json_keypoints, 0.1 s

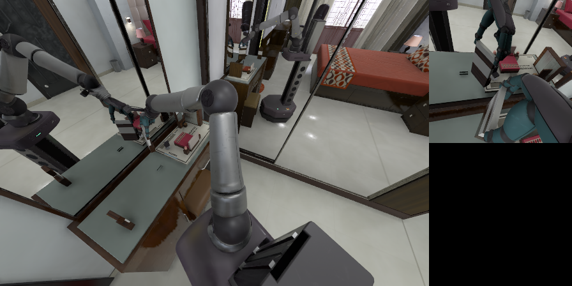R 688 56 237, -1 35 -94, 99 -10 -5, 76, tips 14 2 125, 23 101 125, 6 84 125, -10 43 56, -22 42 50. Base. Head -38 48. Camera 5 105 775, 53 -41 -75, -61 -79 0
{"arm": {"points": [689.7, 13.9, 349.3, 640.4, 60.4, 239.3, 735.6, 51.2, 234.4], "thumb": [14.5, 1.9, 125.0], "index": [23.1, 101.1, 125.2], "middle": [5.9, 84.2, 125.1], "ring": [-9.9, 42.7, 55.6], "little": [-21.8, 41.7, 50.5]}, "base": [0.0, 0.0, 0.000], "head": [-0.657, 0.843]}

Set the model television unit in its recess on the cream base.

{"arm": {"points": [701.8, -21.3, 349.3, 670.0, 33.2, 239.4, 746.8, 8.1, 234.6], "thumb": [16.7, 20.7, 125.0], "index": [21.5, 84.9, 128.0], "middle": [6.2, 83.6, 124.4], "ring": [-10.0, 42.9, 55.2], "little": [-21.4, 41.7, 50.5]}, "base": [-0.2, -0.2, 0.000], "head": [-0.655, 0.843]}
